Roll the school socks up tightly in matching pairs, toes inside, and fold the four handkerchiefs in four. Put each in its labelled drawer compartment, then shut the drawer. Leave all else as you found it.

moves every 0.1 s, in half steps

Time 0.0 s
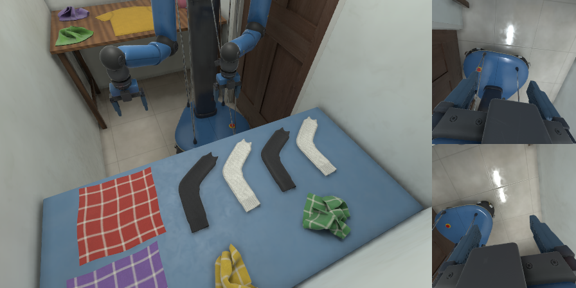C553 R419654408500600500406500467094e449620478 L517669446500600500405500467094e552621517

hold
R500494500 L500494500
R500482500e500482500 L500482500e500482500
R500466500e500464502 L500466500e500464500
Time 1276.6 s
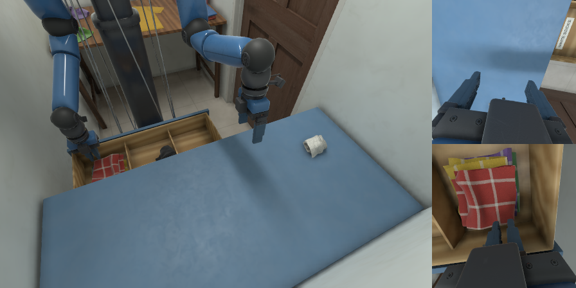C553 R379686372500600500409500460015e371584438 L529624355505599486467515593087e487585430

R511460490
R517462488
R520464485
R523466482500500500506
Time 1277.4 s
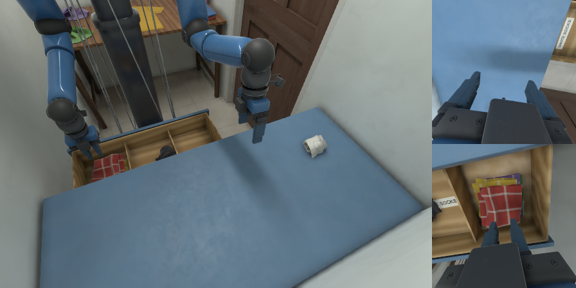C553 R388672365500600500408500460025e366584436 L529624355505599486467515593087e487585430

R528480477
R525484478
R521488483
R517492488
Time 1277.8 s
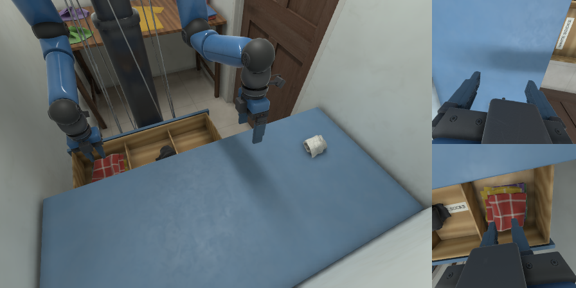C553 R394668360500600499408499460028e366585431 L529624355505599486467515593087e487585430

hold
R501498498
hold
hold
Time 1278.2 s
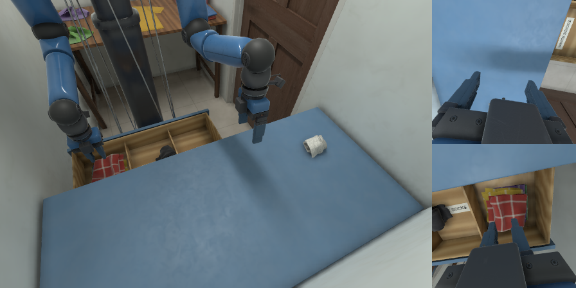C553 R395668359500600500408500460028e366585430 L529624355505599486467515593087e487585430

R498490499500500500503
R496478498500500500505
R493466497
R491456496500500500508
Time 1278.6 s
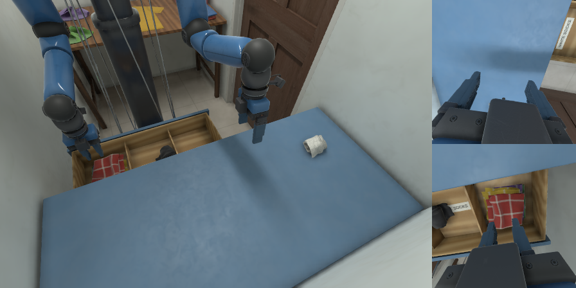C553 R394663359500600499408500460031e366585431 L529624355505599486467515593087e487585430

R489448495
R489444495
R489446495
R491452496502500501504
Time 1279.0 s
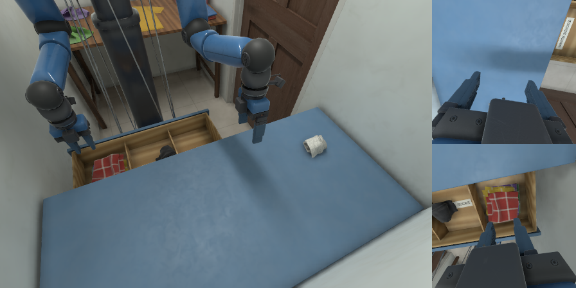C553 R391650357500600499408500460040e367585434 L529624355505599486467515593087e487585430

R493464497
R495476498
R496488498
hold
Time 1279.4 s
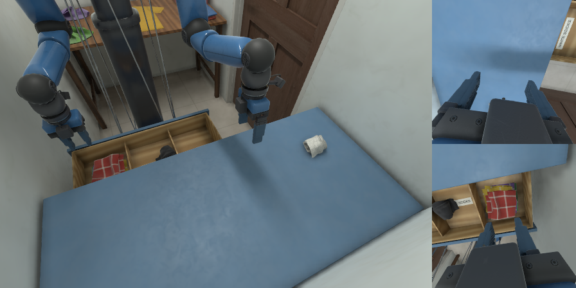C553 R390646357500600500408500460040e367585434 L529624355505599486467515593087e487585430

R500498500
hold
hold
B501507500
B502518500
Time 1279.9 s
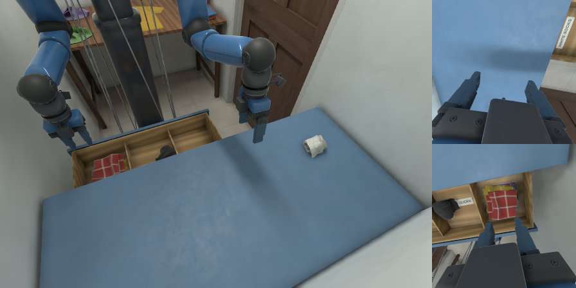C553 R391646357500600500408500460040e368585434 L530623356506599487467515593087e488585431

B502530500
B503539500
B504547501
B505552501
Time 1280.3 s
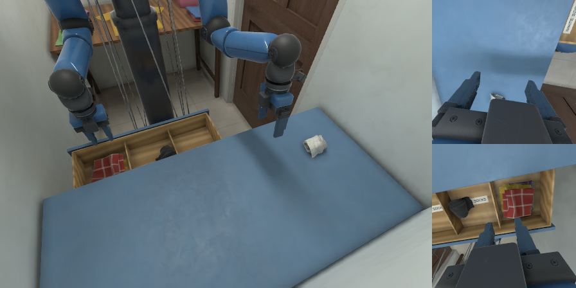C553 R407645363500600500409500460040e384585439 L546623361505599486467515593087e503585436

B505553500
B505550500
B504545500
B503537500
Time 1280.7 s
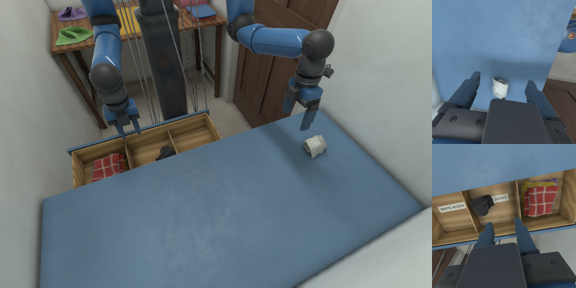C553 R431645371499600500409499460040e405585446 L570624369505599486467514593087e525585443

B502528500
B502516500
hold
hold
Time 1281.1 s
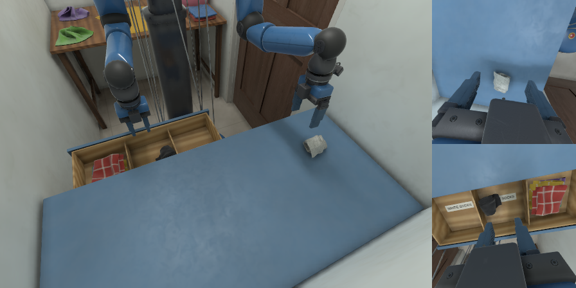C553 R437645373499600500409499460040e413585449 L576624371505599486467515593087e532585446

hold
R498500499
hold
hold
